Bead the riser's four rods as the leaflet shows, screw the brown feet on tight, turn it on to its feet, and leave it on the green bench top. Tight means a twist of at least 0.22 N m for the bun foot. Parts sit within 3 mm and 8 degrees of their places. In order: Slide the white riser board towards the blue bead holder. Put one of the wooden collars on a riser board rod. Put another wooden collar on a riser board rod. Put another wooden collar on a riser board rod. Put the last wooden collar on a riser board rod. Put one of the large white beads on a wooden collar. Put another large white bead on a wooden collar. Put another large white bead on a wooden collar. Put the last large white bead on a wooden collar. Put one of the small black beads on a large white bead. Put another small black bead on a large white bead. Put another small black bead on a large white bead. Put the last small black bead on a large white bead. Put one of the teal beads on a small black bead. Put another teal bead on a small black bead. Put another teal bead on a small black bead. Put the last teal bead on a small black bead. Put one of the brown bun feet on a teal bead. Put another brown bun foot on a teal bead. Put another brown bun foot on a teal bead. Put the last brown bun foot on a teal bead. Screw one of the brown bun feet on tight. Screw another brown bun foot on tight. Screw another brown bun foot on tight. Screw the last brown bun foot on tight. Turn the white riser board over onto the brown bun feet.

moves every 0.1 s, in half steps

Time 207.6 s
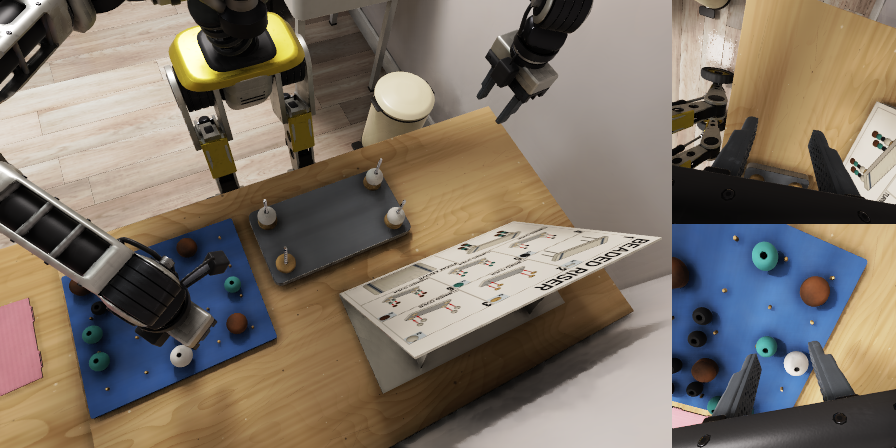C566 R454668273500600501586501449049e398596314 L586644377500600500547500412052e591602447

R469546432498480500500
R479532453498484500500
R491516476
hold
hold
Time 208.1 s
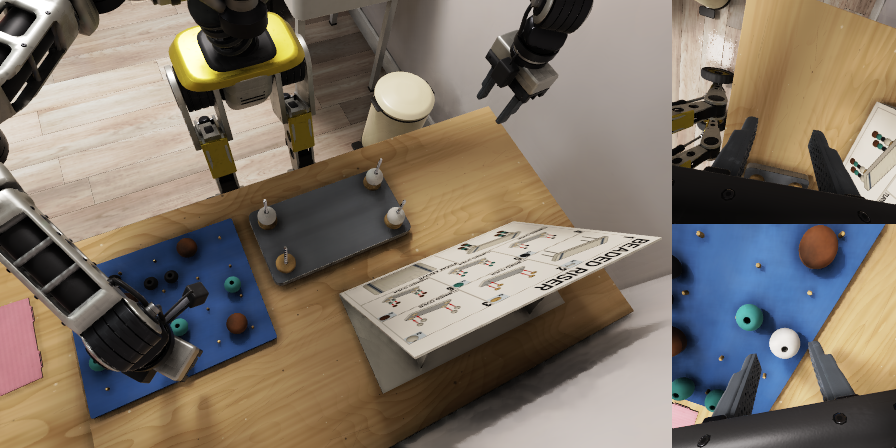C566 R450674264500600500590500457049e401601313 L586645377500600500547500412052e591602447

hold
R500508500
R500518498
R502534498
R502542500
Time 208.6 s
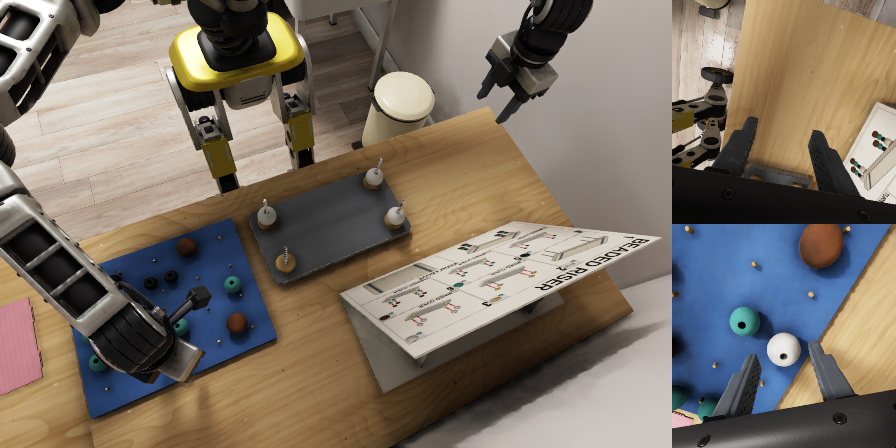C566 R451679264500600500590500457049e402603313 L586645377500600500547500412052e591602447

R500536500
R500524500
R500512500
hold
hold
R500500500500500500480
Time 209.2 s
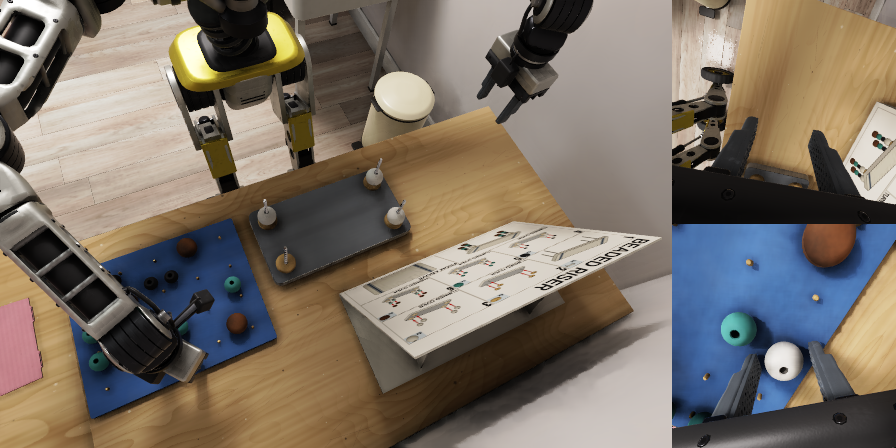C566 R451684264500600500590500457049e403606313 L586644376500600500547500412052e591602447

hold
hold
hold
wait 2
R500478500
R504452503
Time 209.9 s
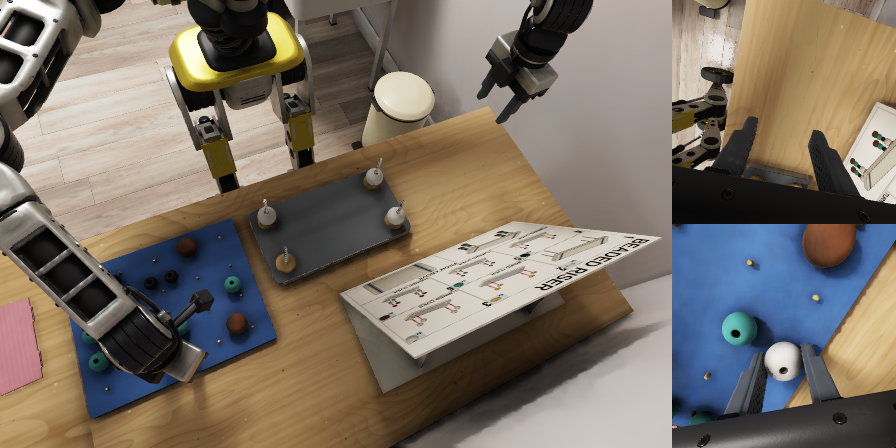C566 R451682264500600500590500457035e403605313 L586645376500600500547500412052e591602447

R512428513500510500500e491458502 Le500500502
R525418528502520500500
R543430548502526500500
R560454566500530500500
R568468575500532500500
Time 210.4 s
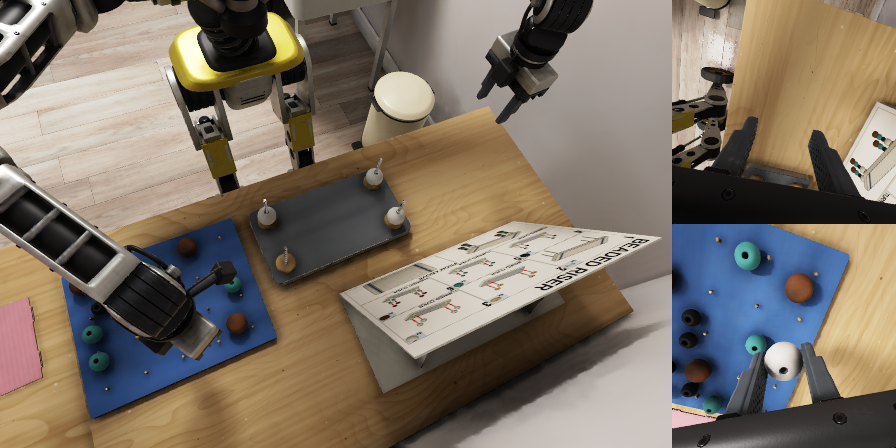C566 R460664274500600499581500441035e401595314 L586645377500600500547500412052e591602447

R570472578502534500500
R570474576502534500500
R570474576500534500500
R570472578500534500500e543474499
R566474575500532498500e545472501
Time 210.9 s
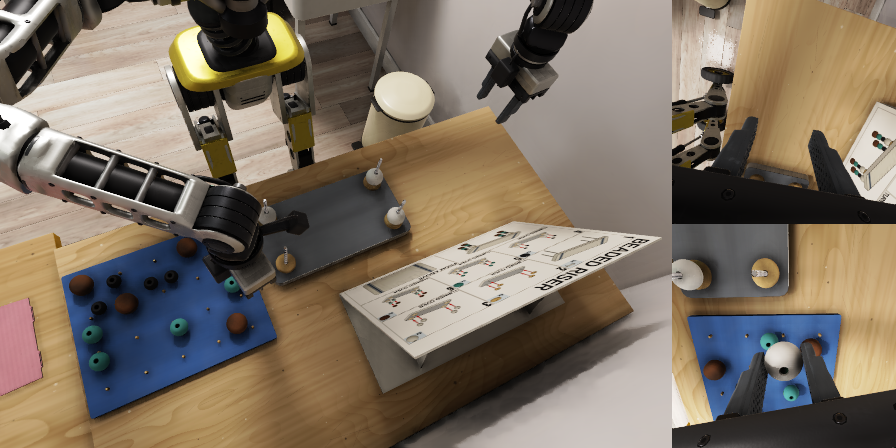C566 R479656295499600500558500419035e411589313 L586644376500600500547500412052e591602447

R553480560500528498500
R537486540502524500500
R518492520502514500500
hold
hold
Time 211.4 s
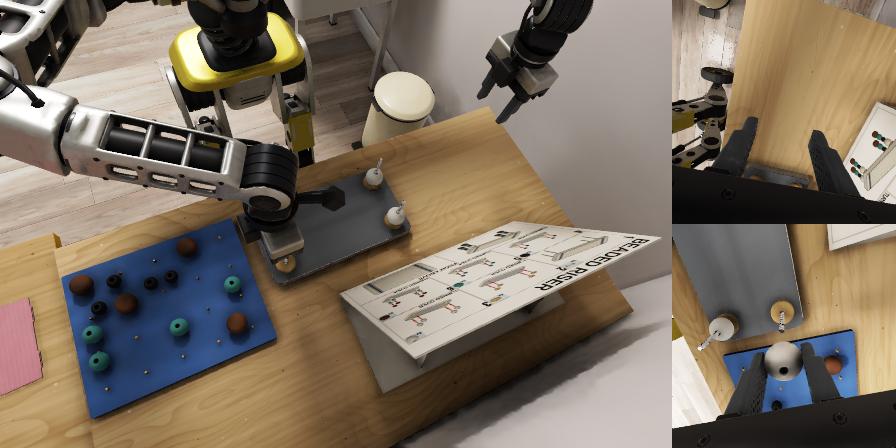C566 R488653305500600500543500410035e417586313 L586645376500600500547500412052e591602447

hold
R513508505
R525514509
R521520508498500500500
R511526504
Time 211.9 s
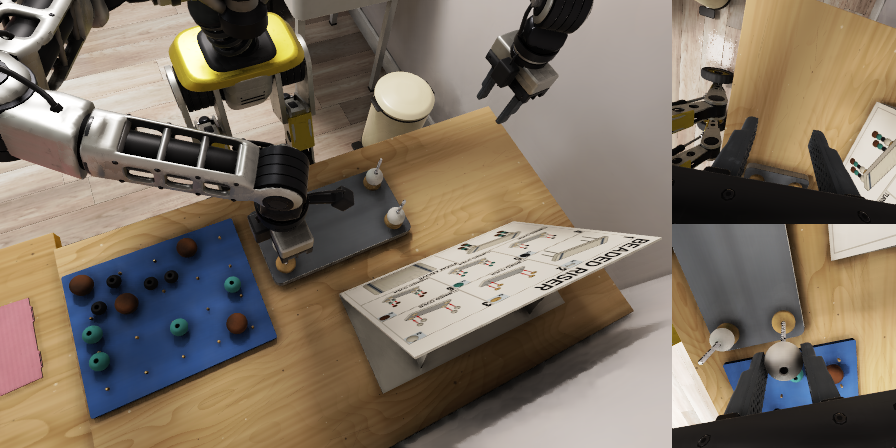C566 R491656306500600500544500410035e421587313 L586645376500600500547500412052e591602447

R504536501
R500550500
R500568500
R500580500
R500568498
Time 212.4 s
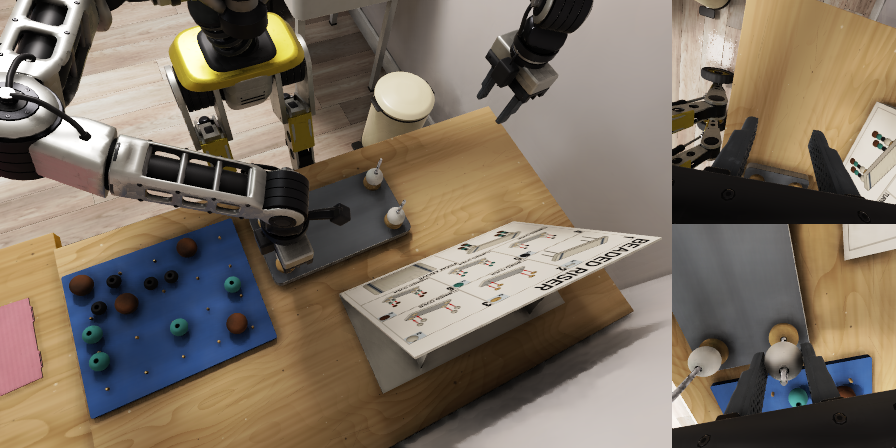C566 R492672306500600500543500410035e423595312 L586644376500600500547500412052e591602447

R500546500
R500522500
R500508500
hold
hold
